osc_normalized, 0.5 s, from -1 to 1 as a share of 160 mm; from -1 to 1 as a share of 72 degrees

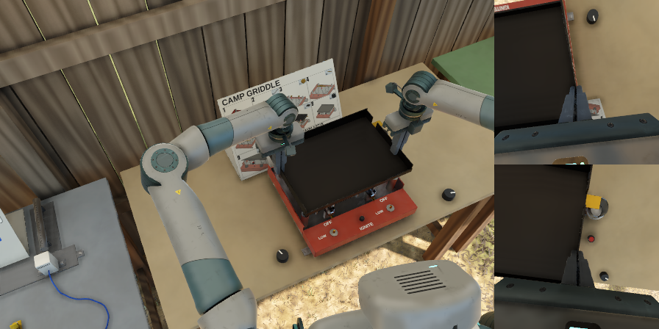R 691 -232 173, -1 0 -100, 35 -94 0, 3. L 651 134 173, 0 0 -100, -35 94 0, 3. Base. Camera -78 222 1239, 58 1 -82, -6 -100 -5

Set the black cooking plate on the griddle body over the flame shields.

[-0.002, -0.006, -0.006, 0.000, 0.000, -0.003, 1.00, 0.015, 0.002, -0.006, 0.000, 0.000, -0.003, 1.00, 0.000, 0.000, 0.000]
